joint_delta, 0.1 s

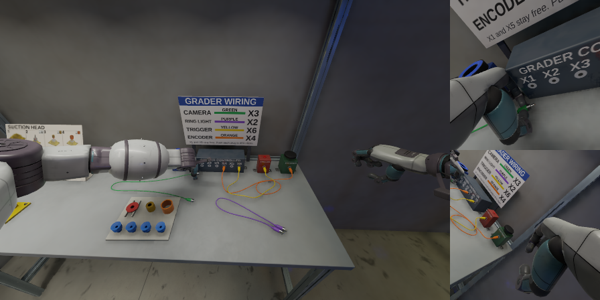R joints 105 97 -92 117 85 -25 -10, 628 -502 1101, 41 -1 -91, 81 47 36, 16, tips 24 32 133, 26 84 135, 9 54 93. L joints 104 43 -109 97 40 -63 98, 804 201 879, 5 -5 -100, -93 -37 -3, 0, tips 24 -42 133, 27 -69 135, 8 -55 79. Torso joints 505. Base. Camera 187 3 1491, 82 3 -57, 4 -100 0

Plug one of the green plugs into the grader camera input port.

R500501500501500500500500t500500500i499500500m500500500 L502509502521495489505500t502489495i502511494m500500500
